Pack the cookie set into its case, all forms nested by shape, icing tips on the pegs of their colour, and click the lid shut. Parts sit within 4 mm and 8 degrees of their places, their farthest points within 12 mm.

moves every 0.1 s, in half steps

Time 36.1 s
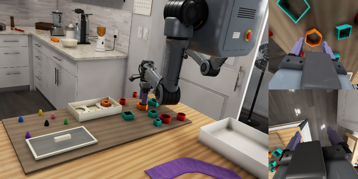C519 R588604688492598519580495560094e624575597 L528633580500600500512500401073e545584492

hold
hold
L500504500
L500520500
L500536500
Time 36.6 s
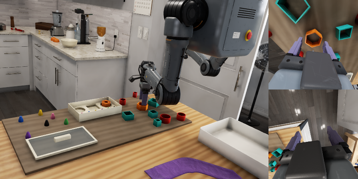C519 R588604688492598519580495560094e624575597 L528635580500600500512500401073e545584492

L500534500
L500522500
L500512500
hold
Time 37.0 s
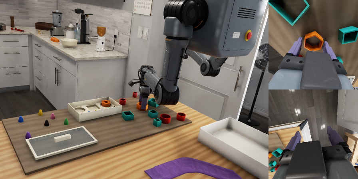C519 R588604688492598519580495560094e624575597 L528640580500600500512500401073e544584491

hold
hold
L500500500498500499482
hold
hold
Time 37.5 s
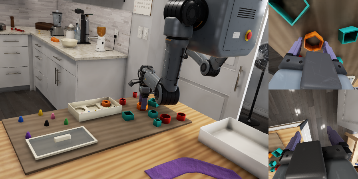C519 R588604688492598519580495560094e624575597 L528640580500600499512499401073e544584492

hold
hold
hold
L500498500
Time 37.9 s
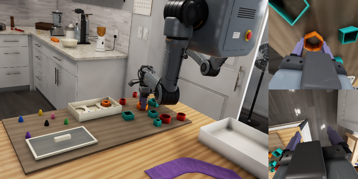C519 R588604688492598519580495560094e624575597 L528640580500600499512499401059e544584492

L500494500500500500495
L500478500
L502450501
L488430500500492500500
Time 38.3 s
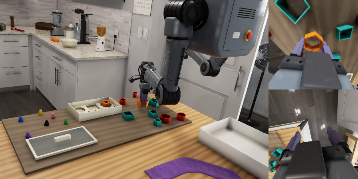C519 R588604688492598519580495560094e624575597 L528632580500600500512500401059e545584492

L464426494500480500500
L436442488500474500500
L417468486500476500500
L405488485500478500500
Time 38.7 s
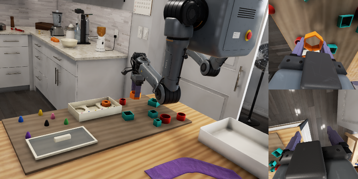C519 R588604688492598519580495560094e624575597 L513622578501600500530500405059e545584495

L401498485499478502500
L400500482499478502500
L400500482501478503500
L402502483501480503500
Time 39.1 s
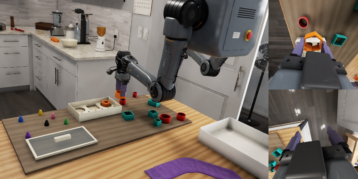C519 R588604688492598519580495560094e624575597 L491622574500600500546500411059e540583499

L402504483499482502500
L417508486500482500500
L441516492500482500500
L468522494499486502500
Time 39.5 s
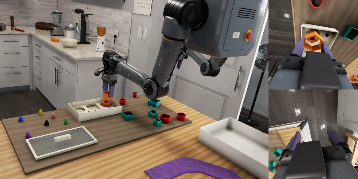C519 R588604688492598519580495560094e624575597 L475625572500600500557500418059e533582503

L488520497
L498516499502498501500
L502512501
L502508501
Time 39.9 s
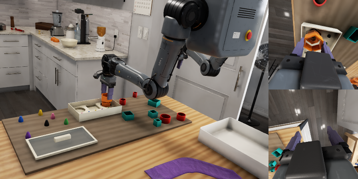C519 R588604688492598519580495560094e624575597 L474628572500600500559500419059e532582503

L500504500
hold
hold
hold
L498506499
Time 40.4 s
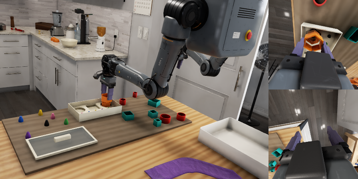C519 R588604688492598519580495560094e624575597 L474628572500600500559500419059e532582503

L498514499
L498520499
L498524499
L500530500
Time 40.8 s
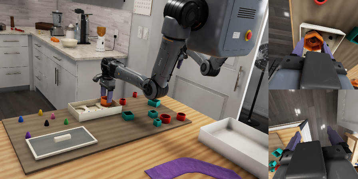C519 R588604688492598519580495560094e624575597 L473633571500600500559500419059e532582502

L500532500
L500526500
L500518500
L500510500
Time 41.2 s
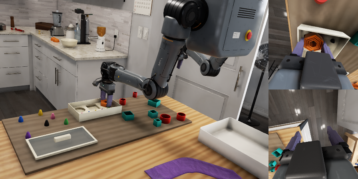C519 R588604688492598519580495560094e624575597 L473639571500600500559500419059e532582502

hold
hold
L500502500500500500510
L500502500500500500504
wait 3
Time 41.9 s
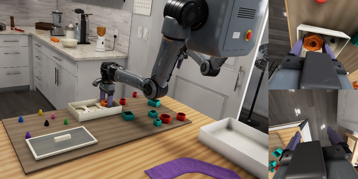C519 R588604687492598519580495560094e624575597 L473639571500600500559500419069e532582502

hold
hold
hold
hold
hold
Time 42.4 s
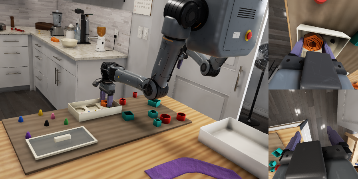C519 R588604688492598519580495560094e624575597 L473639571500600500559500419063e532582502

hold
hold
L500498500
L500494500
L500480500
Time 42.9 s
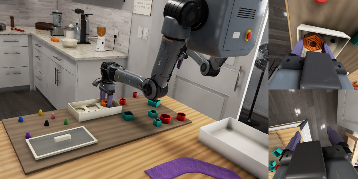C519 R588604688492598519580495560094e624575597 L473638571500600500559500419063e532582502

L500460500
L517450492
L548454476
L575470460
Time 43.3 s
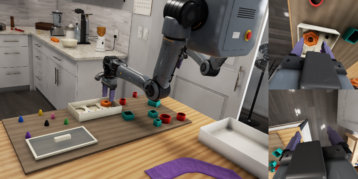C519 R588604688491598519580495560094e624575597 L478628569500600500559501419063e536583499

L585486452e551510433
L587496451
L589500452
L589502452
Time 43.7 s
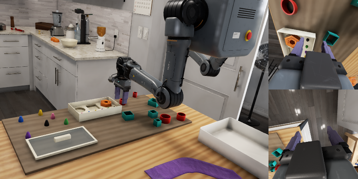C519 R588604688492598519580495560094e624575597 L497626558499600500559501419063e547584483

L589502452
L589500452
L588500449
L588502449
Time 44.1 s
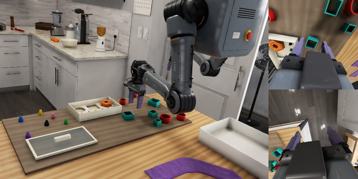C519 R588604688492598519580495560094e624575597 L517627547499600500559501419063e555580465

L589502452
L588502454
L586504453
L576510458
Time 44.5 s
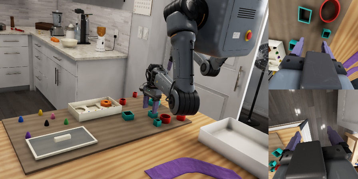C519 R588604688492598519580495560094e624575597 L537627536499600500559500419063e550573447

L561518467
L536524480
L514524492
L504516500
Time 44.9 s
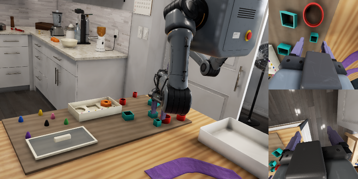C519 R588604688492598519580495560094e624575597 L545632531500600500559500419063e543570441

hold
hold
hold
L501522498500500500487
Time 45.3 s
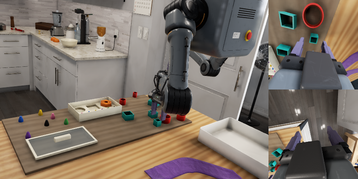C519 R588604688492598519580495560094e624575597 L546632532500600500559500419063e543570441

L501540498
L501536498500502500500
L500524500
hold
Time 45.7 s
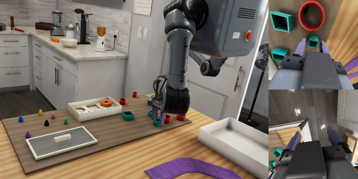C519 R588604688492598519580495560094e624575597 L546640531500600500558500419050e542571442

hold
L500500500
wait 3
L500500500500500500475
hold
hold
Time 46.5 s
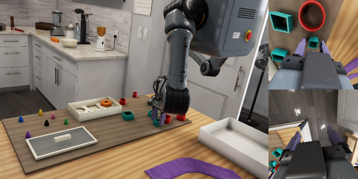C519 R588604688492598519580495560094e624575597 L546640531500600500558500419050e542571442

hold
hold
hold
L500498500
L500496500500500500495
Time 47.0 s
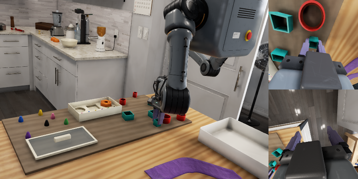C519 R588604688492598519580495560094e624575597 L546640531500600500558500419029e542571442

L500478500
L500448500
L487430506
L462426512e544506513
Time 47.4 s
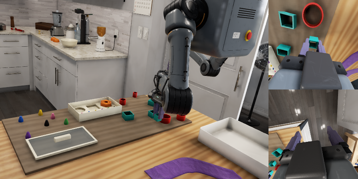C519 R588604687492598519580495560094e624575597 L545630532500600500558500419029e545570441

L437440522e554516531
L415468527
L403490531
L400498532
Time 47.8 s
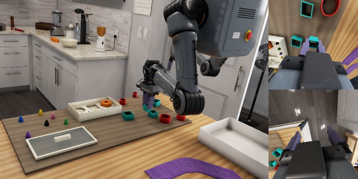C519 R588604688492598519580495560094e624575597 L528622537501600500558500419029e557575452

L398500531
L398500531
L397500532
L397500532499498502500
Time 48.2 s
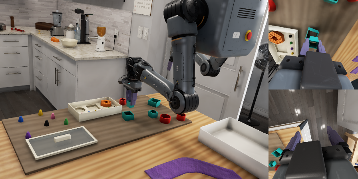C519 R588604688492598519580495560094e624575597 L505622544501600500558500419029e556582470

L397500532
L400500532
L401500530
L399500529
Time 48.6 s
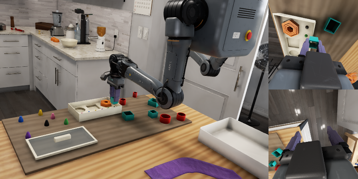C519 R588604688492598519580495560094e624575597 L483622551501600500559499419029e544584487

L399500529
L401500530
L412508527
L432518521
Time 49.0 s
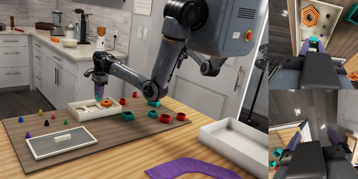C519 R588604688492598519580495560094e624575597 L462623558500600500559499419029e530582500

L459524512
L486522503
L498516499
L501512498
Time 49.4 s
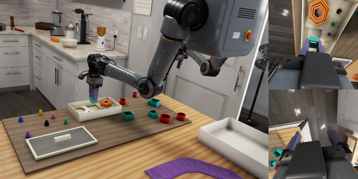C519 R588604688492598519580495560094e624575597 L456627559500600500559500419029e526581502

L500508500
hold
hold
hold
L502506501
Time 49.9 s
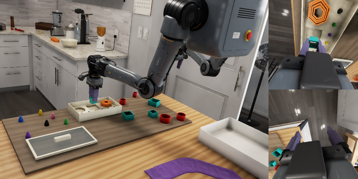C519 R588604688492598519580495560094e624575597 L456628559500600500559500419029e526581502

L502512504
L503520502
L500526500
L500530500
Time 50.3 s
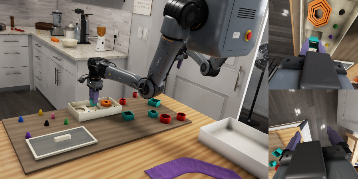C519 R588604688492598519580495560094e624575597 L457632559500600500559500419029e526581502

L500530500
L500526500
L498520499
L498510499
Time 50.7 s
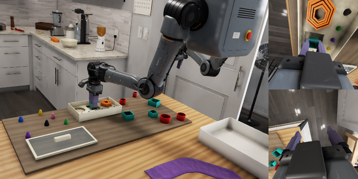C519 R588604688492598519580495560094e624575597 L457638559500600500559500419029e526581502

L500504500
hold
hold
L500500500500500500524
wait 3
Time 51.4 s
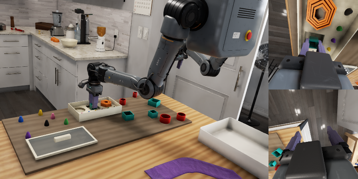C519 R588604688492598519580495560094e624575597 L457639559500600500559500419030e526581502

hold
hold
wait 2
L500498500
L500496500
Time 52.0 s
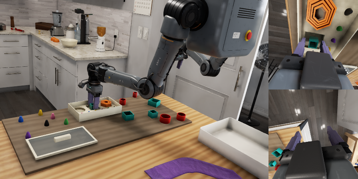C519 R588604688492598519580495560094e624575597 L457638559500600500559500419053e526581502

L500482500
L500460500
L522450499
L557454500500502500500
